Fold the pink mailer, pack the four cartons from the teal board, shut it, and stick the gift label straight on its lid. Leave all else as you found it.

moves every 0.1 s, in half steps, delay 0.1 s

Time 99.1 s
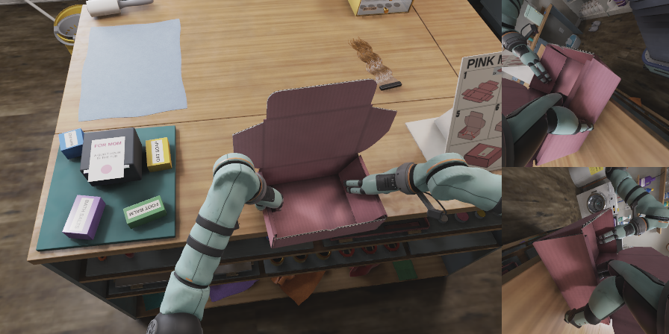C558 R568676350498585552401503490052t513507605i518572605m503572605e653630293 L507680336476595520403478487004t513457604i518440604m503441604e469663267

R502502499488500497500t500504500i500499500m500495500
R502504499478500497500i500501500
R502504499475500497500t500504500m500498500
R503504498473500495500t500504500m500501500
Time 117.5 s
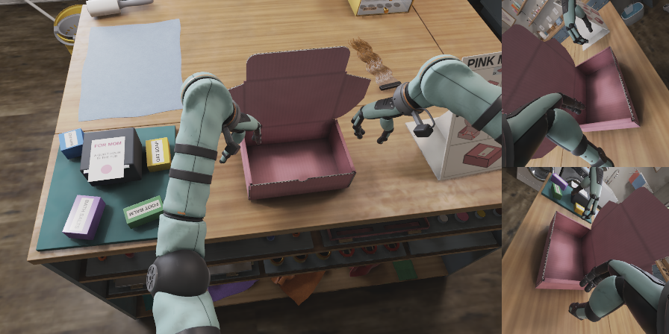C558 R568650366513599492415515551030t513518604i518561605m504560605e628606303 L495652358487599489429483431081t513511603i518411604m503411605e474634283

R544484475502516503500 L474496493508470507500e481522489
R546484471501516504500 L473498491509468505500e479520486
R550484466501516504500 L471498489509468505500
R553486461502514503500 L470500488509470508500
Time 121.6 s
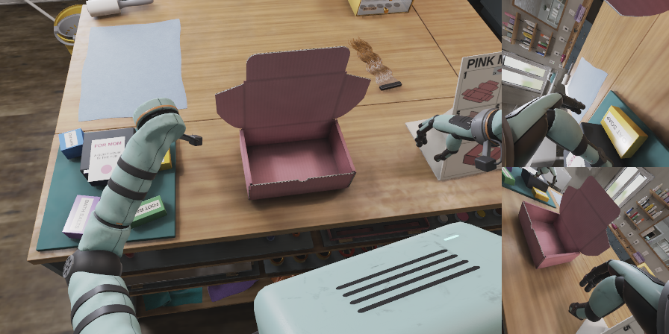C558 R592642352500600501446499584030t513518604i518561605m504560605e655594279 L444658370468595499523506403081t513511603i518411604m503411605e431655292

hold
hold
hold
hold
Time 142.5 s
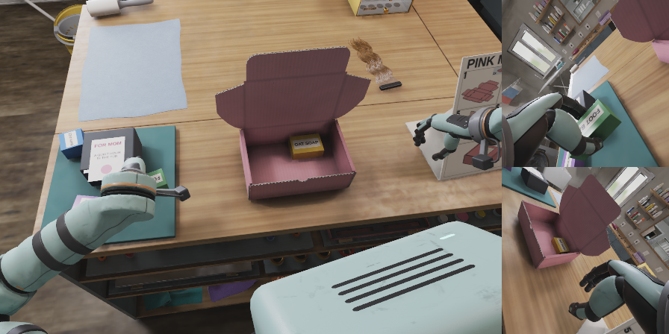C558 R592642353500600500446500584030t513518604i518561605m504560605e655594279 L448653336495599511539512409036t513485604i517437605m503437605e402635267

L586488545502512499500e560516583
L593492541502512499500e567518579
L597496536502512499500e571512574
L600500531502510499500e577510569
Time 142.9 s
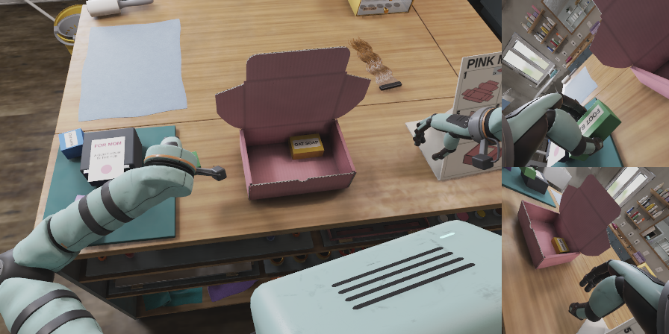C558 R592643353500600500446500584030t513518604i518561605m504560605e655594279 L466651346496599511531511405036t513485604i517437605m503437605e414636286

L603502528502510499500e582510563
L600504531502510499500e582510553
L593506531502510499500e580512544
L582508530502508499500
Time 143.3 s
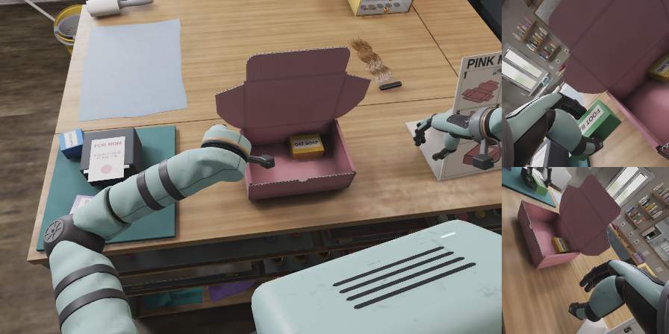C558 R592643353500600500446500584030t513518604i518561605m504560605e655594279 L488652355496599511523512403036t513485604i518437605m503437605e431637300

L571510533502506499500
L563512535502506499500
L558516536502506496500
L551520536502506496500
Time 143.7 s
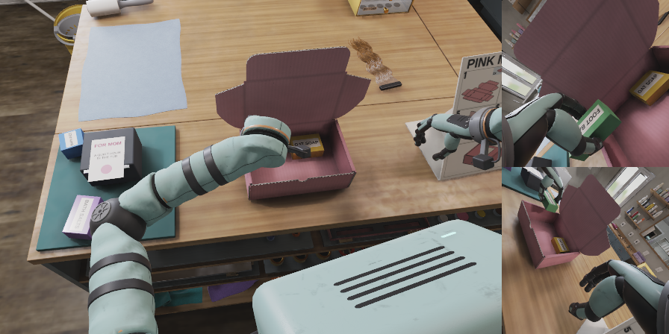C558 R592643353500600500446500584030t513518604i518561605m504560605e655594279 L505654363496599511518511402036t513485604i518437605m503437605e446638307

L543520535502504499500
L524512522
L507502505
hold
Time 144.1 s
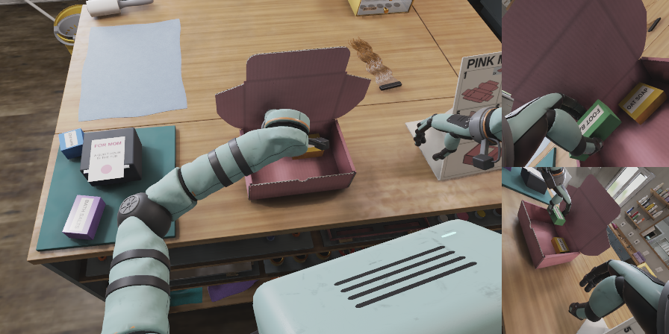C558 R592643353500600500446500584030t513518604i518561605m504560605e655594279 L514658371497599511516511402036t513485604i518437605m503437605e455639310

hold
L498498497502500499500t500485498
L499504498
L497532505
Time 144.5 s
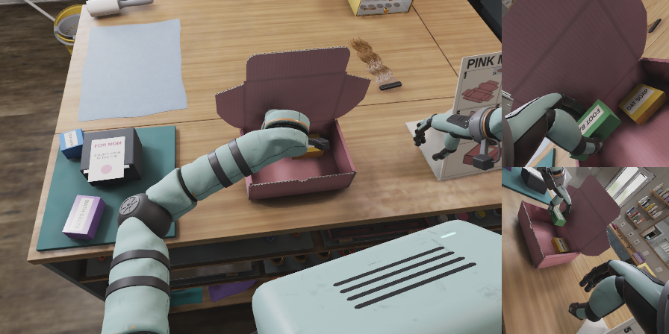C558 R592642353500600500446500584030t513518604i518561605m504560605e655594279 L514658371498599512516512402036t513485604i518437605m503437605e455639309

L493560511
L491566512
L493556508502500499500
L495544504
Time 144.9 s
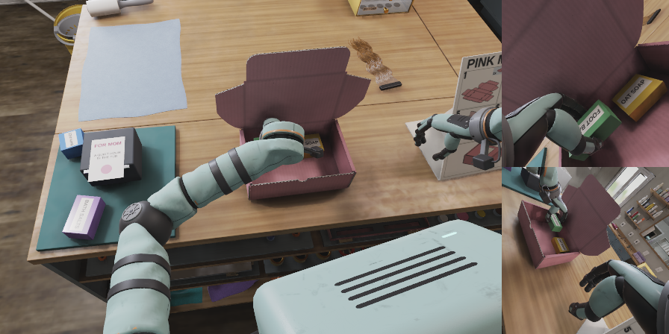C558 R592643353500600500446500584030t513518604i518561605m504560605e655594279 L513670373498599512516512402036t512485605i518438605m503437605e454644308

L497536502
L499526498
L499518498
hold
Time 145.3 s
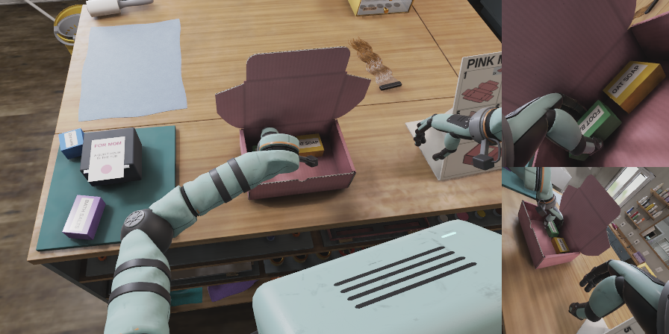C558 R592643353500600500446500584030t513518604i518561605m504560605e655594279 L513679374498599512516512402036t512485605i518438605m503437605e454648306

hold
hold
L499498498t501489498i500507499m500504499
Lt500496500i500502500m500501500
L498498497t500501500i500499500m500499500
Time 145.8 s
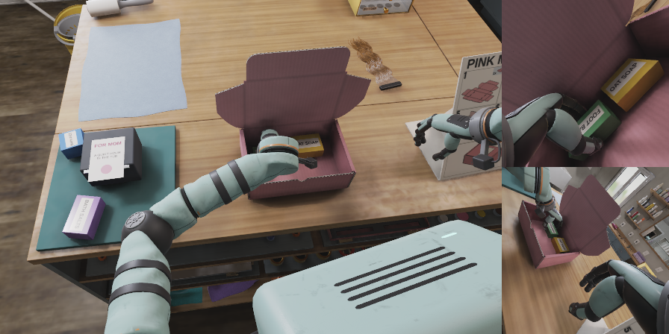C558 R592643353500600500446500584030t513518604i518561605m504560605e655594279 L513680374498599512516512402036t512485605i518437605m503437605e454649306

Lt500501500i500499500m500499500
Lt500502500i500498500m500498500
Lt500502500i500498500m500497500
Lt500504500i500496500m500495500
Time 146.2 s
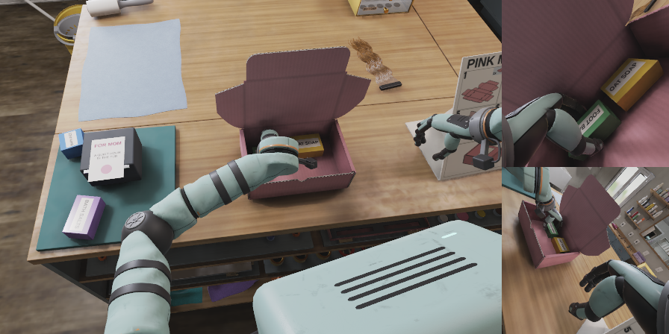C558 R592643353500600500446500584030t513518604i518561605m504560605e655594279 L513680374498599512516513402040t512487605i518435605m503435606e454649306

hold
Li500498500m500496500
hold
Lm500498499
L499496496
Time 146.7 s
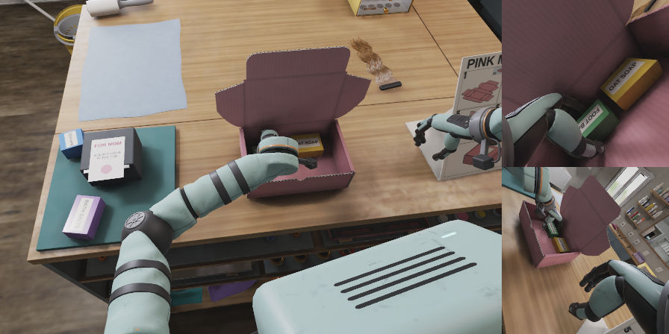C558 R592643353500600500446500584030t513518604i518561605m504560605e655594279 L513680374498599512516512402047t512491605i518432605m503431606e454649306

hold
L499494493508500501500m500501500
L498490491517500502500
L500482490522500503500i500501500
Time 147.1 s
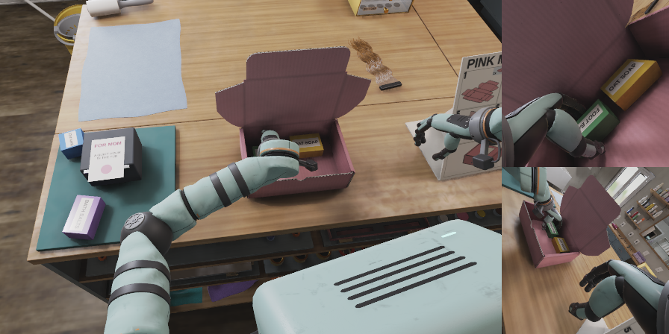C558 R592643353500600500446500584030t513518604i518561605m504560605e655594279 L513680373498599517516517403048t512491605i518432605m503430605e454649305

L501476492522500503500
L499484496514500502500
L498494497
Lt500499500
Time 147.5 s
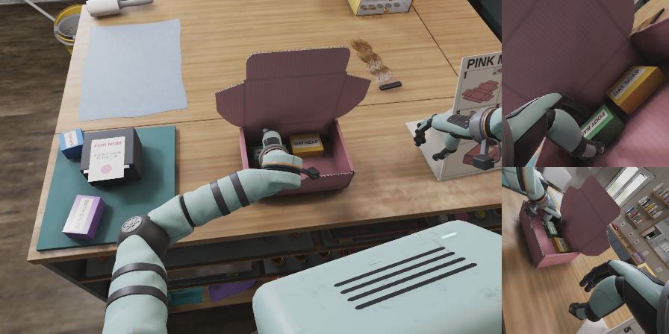C558 R592642353500600500446500584030t513518604i518561605m504560605e655594279 L513676373496596529515529406047t512491605i518432605m503431605e452651304

Lm500501501
hold
Lm500501500
hold
Li500499500
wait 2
L496496501t500496500i500505500m500505500e498490504
L497498502t500495500
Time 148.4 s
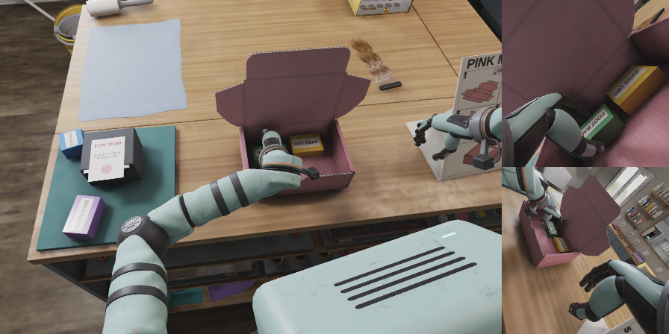C558 R592643353500600500446500584030t513518604i518561605m504560605e655594279 L513677373496596529515529406046t512490605i518432605m503432605e452651304

L498498504m500505500
L498498504t500495500i500503500m500503500
L498498504t500496499i500503499
L497498502t501493498i500504499
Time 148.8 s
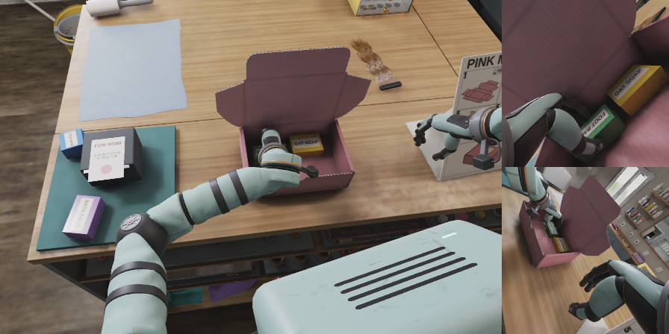C558 R592643353500600500446500584030t513518604i518561605m504560605e655594279 L513677374496596529515529406037t512487605i518437605m503437605e452650305

hold
L497498500t501493499i500504500m500503499
Lt500494500i500504500
Lt500493499i500505499m500504499
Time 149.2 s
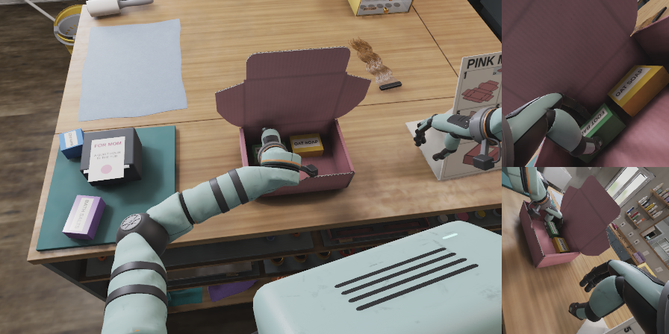C558 R592643353500600500446500584030t513518604i518561605m504560605e655594279 L513677375496596529515529406033t513484604i518439605m503437605e452649305

L499494496t500494499i500503499m500503499
L500474484t500498500i500501500m500501500
L502450473t500501500i500499500m500499500
L498440471492500499500i500498500m500498500
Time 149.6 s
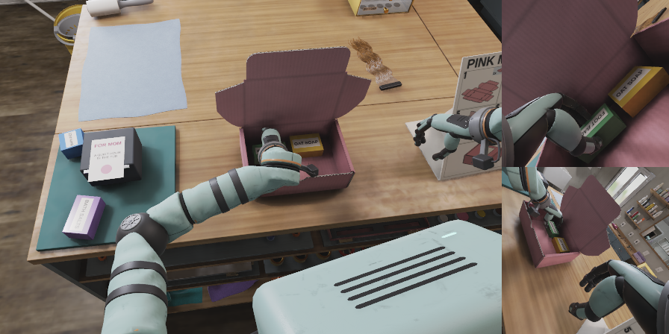C558 R592643353500600500446500584030t513518604i518561605m504560605e655594279 L513675374496596529515529406033t513484604i518440605m503438605e452649305

L492440473483500498500t500502500i500497500m500497500e500476510
L486446473478500497500t500507500i500491500m500493500e496474511
L479450473478498497500t500512500i500487500m500489500
L469460473481488495500t500517500i500483500m500485500
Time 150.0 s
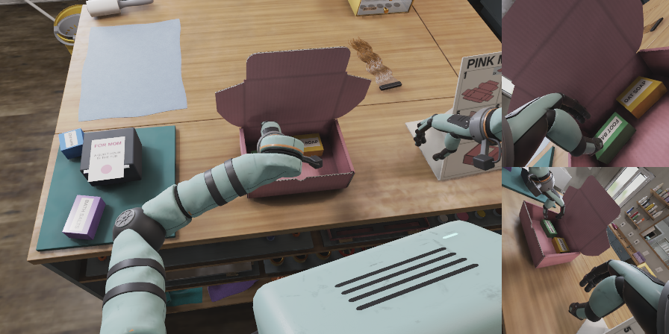C558 R592642353500600500446500584030t513518604i518561605m504560605e655594279 L512663368497598519516519403039t513486604i518436605m503434605e451646306

L458468472486476495500t500515500i500484500m500485500
L445472459488470497500e474480500
L434472448489468496500t500505500e442440500
L424474438489464496500e415394495
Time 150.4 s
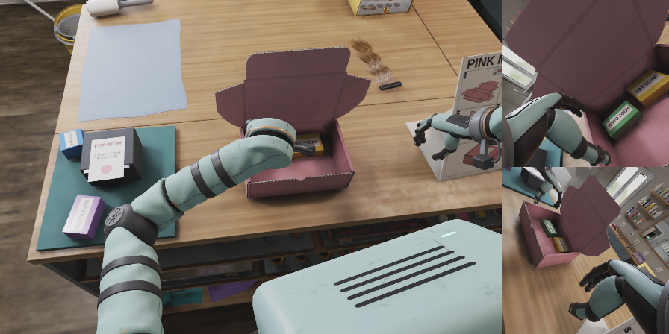C558 R592643353500600500446500584030t513518604i518561605m504560605e655594279 L503656360500600507530507405074t513504604i518417605m503418605e447643306

L413478434488462497500e408370483
L407482436488462497500e413372467
L404484438489460496500e426390454
L402486450489460496500e435420447
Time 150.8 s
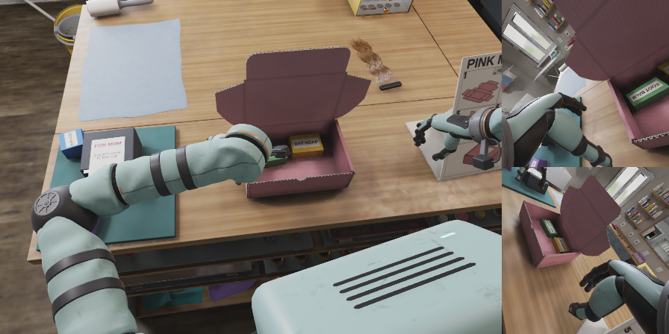C558 R592643353500600500446500584030t513518604i518561605m504560605e655594279 L486653346502600501554500416077t513506605i518416605m503416605e428618302

L405490463489462496500e442452446
L407494476493466498500e451476450
L408498483497468500500e457490452
L408500486497468500500
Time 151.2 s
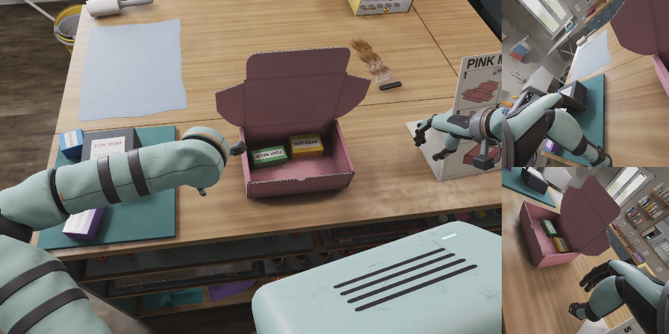C558 R592643353500600500446500584030t513518604i518561605m504560605e655594279 L466651338506600497575494434077t513505605i518416605m503416605e415606289

L409498485498470501500
L408500483498470501500
L408502486500470500500
L408504486501472502500
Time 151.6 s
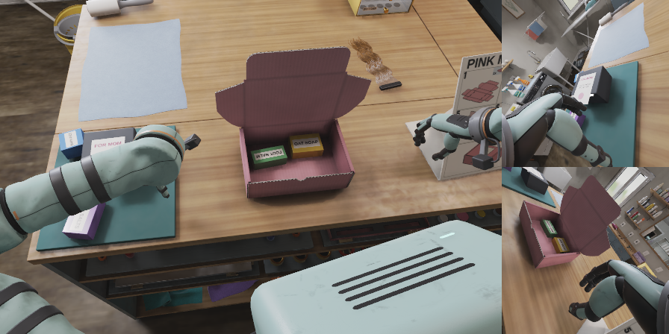C558 R592643353500600500446500584030t513518604i518561605m504560605e655594279 L446651334507600497588493453077t513505605i518416605m503416605e406604277

L406506484500472503500
L405508486498472501500
L405508486500472500500
L404510484501472502500
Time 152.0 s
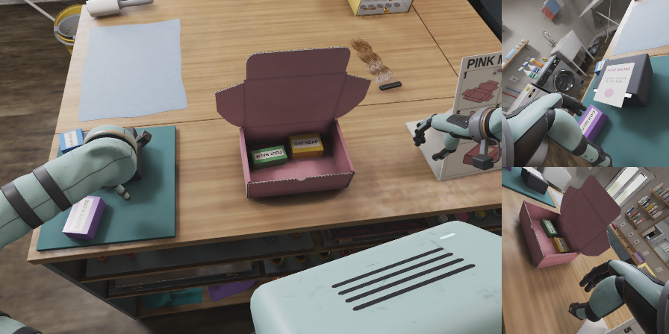C558 R592642353500600500446500584030t513518604i518561605m504560605e655594279 L426653331507600498596493473077t513505605i518416605m503416605e401603265

L409512485501474502500
L444508490501484502500
L481500495498494501500
hold
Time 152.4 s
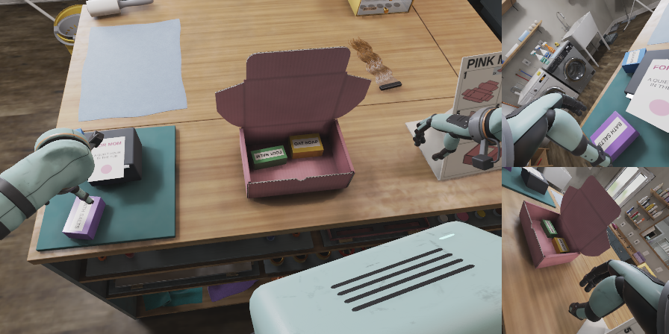C558 R592642353500600500446500584030t513518604i518561605m504560605e655594279 L408656328507600500599493491077t513505605i518416605m503416605e398603257

L504496499501500502500
hold
hold
hold
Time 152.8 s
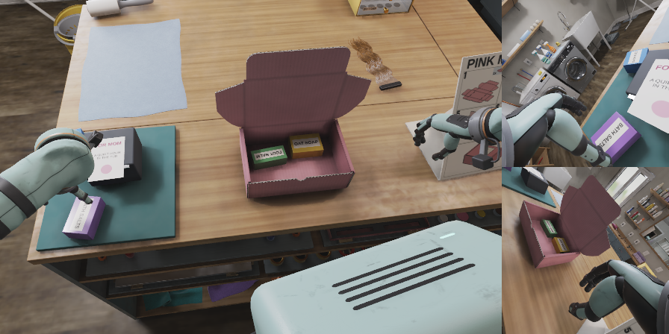C558 R592643353500600500446500584030t513518604i518561605m504560605e655594279 L408656328507600500599493491077t513505605i518416605m503416605e398603257

hold
L502498499
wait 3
L502526499
L504552499499498498500
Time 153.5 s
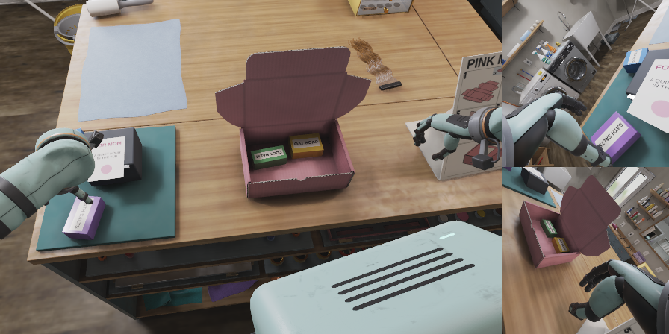C558 R592642353500600500446500584030t513518604i518561605m504560605e655594279 L408656328506600500599494491077t513505605i518416605m503416605e398603258

L503560498
L502558499
L502556499
L500550497
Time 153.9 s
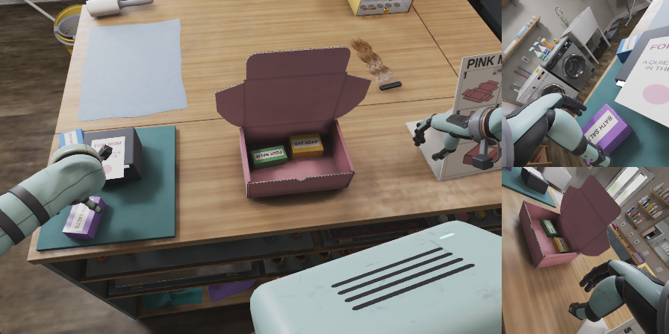C558 R592643353500600500446500584030t513518604i518561605m504560605e655594279 L409669328507600499599493492077t513505605i518416605m503416605e398608260

L500530497
hold
L500498497
hold
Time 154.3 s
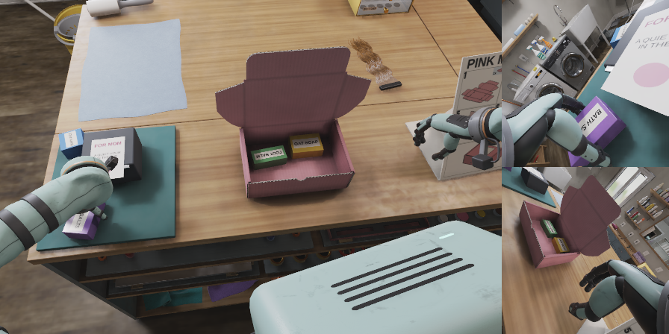C558 R592642353500600500446500584030t513518604i518561605m504560605e655594279 L409676328507600499599493492077t513505605i518416605m503416605e398611261

Lt500497500i500504500m500503500
Lt500495500i500506500m500505500
Lm500505500
Lt500496500i500505500m500505500
Lt500496500i500506500m500505500
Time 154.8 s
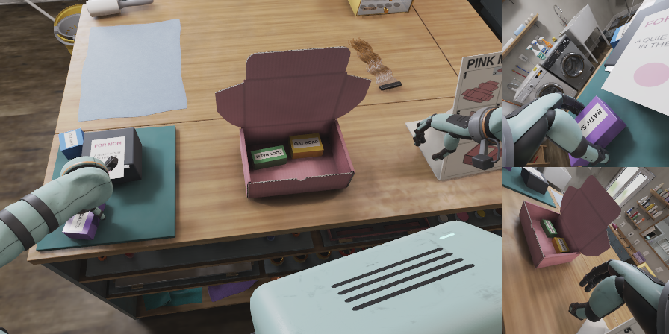C558 R592642353500600500446500584030t513518604i518561605m504560605e655594279 L409676328507600499599493492067t513501605i518422605m503421605e398611261

Lt500496500i500506500m500505500
Lt500496500i500506500m500505500
Lt500496500i500505500m500505500
Lt500496500i500501500m500505500
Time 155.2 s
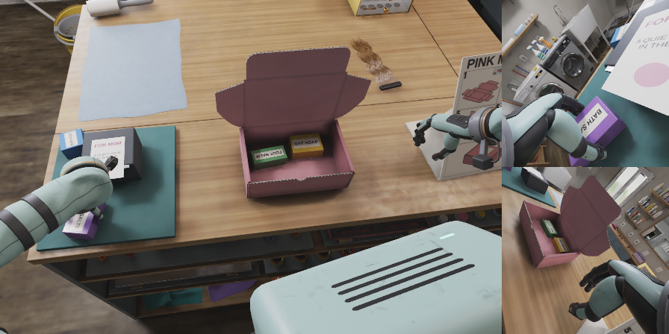C558 R592642353500600500446500584030t513518604i518561605m504560605e655594279 L409676328507600499599493492057t513497605i518428605m503426605e398611261

Lt500496500m500505500
Lt500499500i500499500m500505500
Lt500497500i500503500m500501500
Lt500492500i500507500m500502500
Lt500486499i500510499m500504499
L502490499t500486499
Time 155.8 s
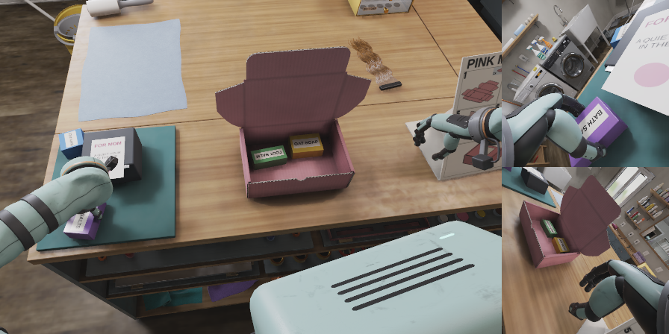C558 R592642353500600500446500584030t513518604i518561605m504560605e655594279 L409676328507600499599493492052t513494605i518430605m503429605e398611261

L502458499t500485499i500510499m500506499
L502424499
L506414501500506500500t501486499
L512420503500510500500
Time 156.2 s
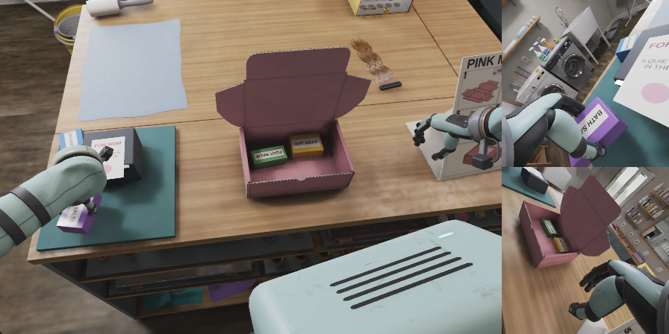C558 R592642353500600500446500584030t513518604i518561605m504560605e655594279 L409666328507600500599493491051t513493605i518431605m503430605e398608260

L521434507500512500500
L527450512500516500500
L538468516500520500500
L548480519500524500500
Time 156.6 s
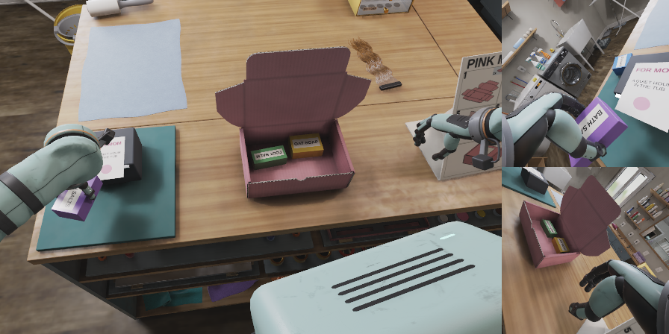C558 R592642353500600500446500584030t513518604i518561605m504560605e655594279 L414653331507600499598493480051t513493605i518431605m503430605e399603260

L560486522500526500500
L571488523500528500500e516514543
L581488526500528500500e522516554
L587490526499528498500e526518559
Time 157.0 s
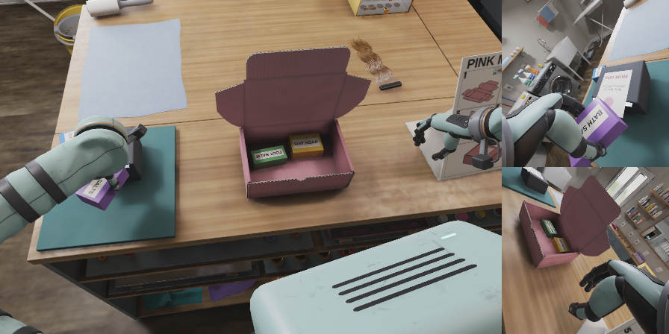C558 R592642353500600500446500584030t513518604i518561605m504560605e655594279 L428651337506600497592493461051t513493605i518431605m503430605e401604267

L588494528499530498500e531514559
L588494528502528499500e533510555
L586494522502526499500e539508556
L586498519502524499500e542512556
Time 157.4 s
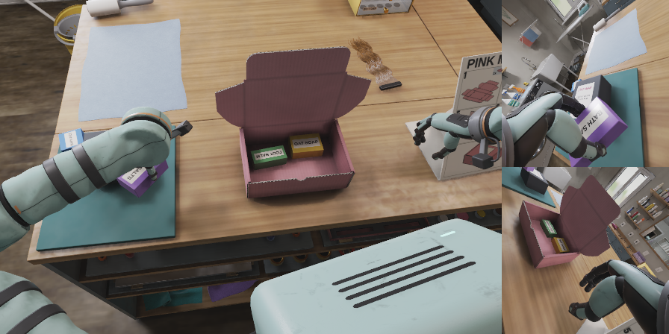C558 R592642353500600500446500584030t513518604i518561605m504560605e655594279 L447650344506600495581493442051t513493605i518431605m503430605e407607279

L587498521502524499500e542516554
L588498522502524499500e550514555
L590498521500522500500e555514554
L592496520500522500500
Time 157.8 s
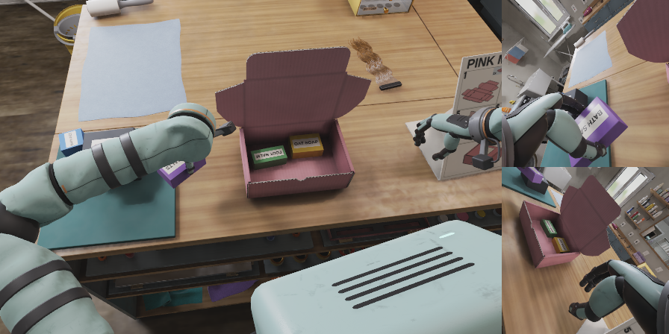C558 R592642353500600500446500584030t513518604i518561605m504560605e655594279 L466651349505600494570493429051t513493605i518431605m503430605e416609292

L593498518502524499500
L594500520502524499500
L594500520502522499500
L596500519500522497500e570526537
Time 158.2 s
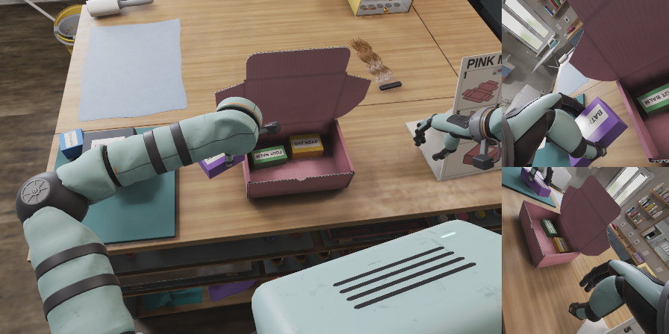C558 R592643353500600500446500584030t513518604i518561605m504560605e655594279 L487651355503600493556493418051t513493605i518431605m503430605e430611303

L596500519502524499500e574532533
L595502517502524499500
L595504517502524499500
L596508516502524499500
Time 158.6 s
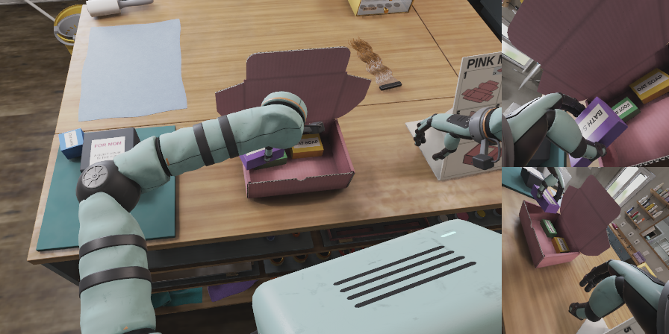C558 R592643353500600500446500584030t513518604i518561605m504560605e655594279 L508652360502600492541492409051t513493605i518431605m503430605e447615311

L599512516502522499500
L598516518503522498500
L598518518502524496500
L592518514500522497500
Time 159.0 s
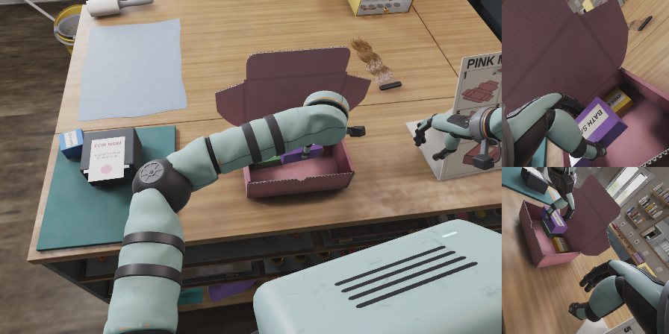C558 R592643353500600500446500584030t513518604i518561605m504560605e655594279 L531656365501600492524492403051t513493605i518431605m503430605e465620314

L556510507503514498500
L516502500
hold
hold
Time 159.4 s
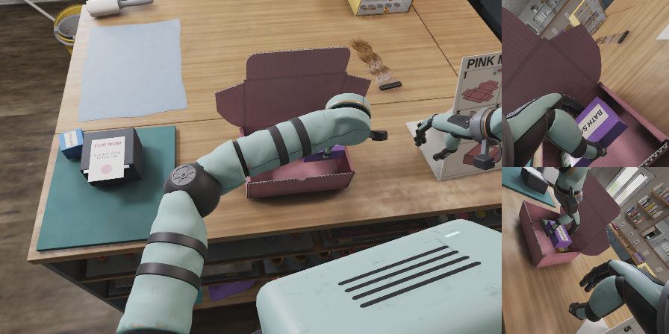C558 R592643353500600500446500584030t513518604i518561605m504560605e655594279 L541659367501600493516493402051t513493605i518431605m503430605e477622314

hold
hold
hold
L498494497
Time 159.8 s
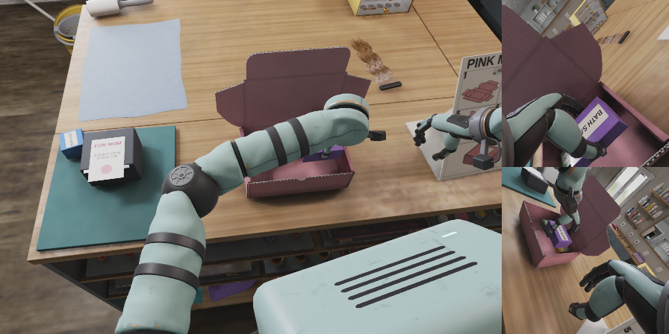C558 R592643353500600500446500584030t513518604i518561605m504560605e655594279 L541659367501600493516493402051t513493605i518431605m503430605e476622314

hold
Lt502485499i499510499
hold
hold
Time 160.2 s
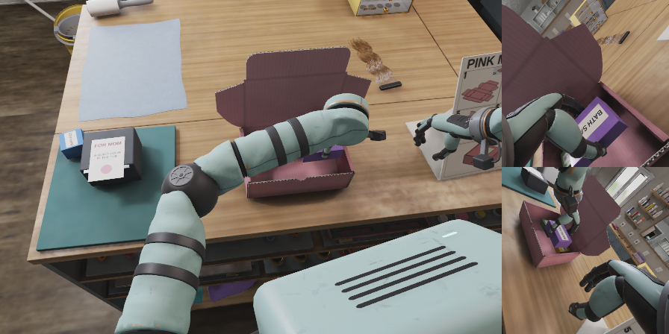C558 R592643353500600500446500584030t513518604i518561605m504560605e655594279 L541658367501600493516493402051t513493605i518431605m503430605e476622314

L498526494
L497556490500502500500
L496560488
L497550490500502500500
